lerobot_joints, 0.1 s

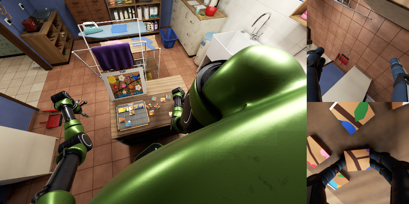R joints 45 5 71 -41 -79 -81, 310 -552 29, 0 0 -100, 72 70 0, 47, tips 0 -32 145, 12 31 146, -12 32 146. L joints 0 37 56 0 -104 0, 727 220 214, 48 0 -88, -88 0 -48, 126, tips 0 75 145, 12 -74 147, -12 -74 147. Torso joints 830. Base. Head -37 61. Camera 87 -40 987, 38 -29 -88, -60 -80 0
{"right_j1.pos": 45.4, "right_j2.pos": 5.5, "right_j3.pos": 70.5, "right_j4.pos": -40.6, "right_j5.pos": -79.5, "right_j6.pos": -80.8, "right_grip.pos": 37, "right_thumb_x.pos": 0.0, "right_thumb_y.pos": -32.4, "right_thumb_z.pos": 145.2, "right_index_x.pos": 11.5, "right_index_y.pos": 31.1, "right_index_z.pos": 146.3, "right_middle_x.pos": -11.5, "right_middle_y.pos": 32.2, "right_middle_z.pos": 146.4, "left_j1.pos": 0.0, "left_j2.pos": 37.0, "left_j3.pos": 56.0, "left_j4.pos": 0.0, "left_j5.pos": -104.3, "left_j6.pos": 0.0, "left_grip.pos": 100, "left_thumb_x.pos": 0.0, "left_thumb_y.pos": 75.2, "left_thumb_z.pos": 145.4, "left_index_x.pos": 11.5, "left_index_y.pos": -74.1, "left_index_z.pos": 146.5, "left_middle_x.pos": -11.5, "left_middle_y.pos": -74.1, "left_middle_z.pos": 146.5, "t1.pos": 829.9, "forward.pos": 0.0, "left.pos": 0.0, "turn_left.pos": 0.0, "pan.pos": -36.7, "tilt.pos": 61.2}

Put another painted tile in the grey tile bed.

{"right_j1.pos": 45.4, "right_j2.pos": 5.5, "right_j3.pos": 70.6, "right_j4.pos": -40.6, "right_j5.pos": -79.6, "right_j6.pos": -80.8, "right_grip.pos": 24, "right_thumb_x.pos": 0.0, "right_thumb_y.pos": -33.1, "right_thumb_z.pos": 145.3, "right_index_x.pos": 11.5, "right_index_y.pos": 32.0, "right_index_z.pos": 146.3, "right_middle_x.pos": -11.5, "right_middle_y.pos": 26.7, "right_middle_z.pos": 146.4, "left_j1.pos": 0.0, "left_j2.pos": 37.0, "left_j3.pos": 55.9, "left_j4.pos": 0.0, "left_j5.pos": -104.3, "left_j6.pos": 0.0, "left_grip.pos": 100, "left_thumb_x.pos": 0.0, "left_thumb_y.pos": 75.2, "left_thumb_z.pos": 145.4, "left_index_x.pos": 11.5, "left_index_y.pos": -74.1, "left_index_z.pos": 146.5, "left_middle_x.pos": -11.5, "left_middle_y.pos": -74.1, "left_middle_z.pos": 146.5, "t1.pos": 829.8, "forward.pos": -0.1, "left.pos": -0.1, "turn_left.pos": 0.0, "pan.pos": -36.6, "tilt.pos": 61.2}
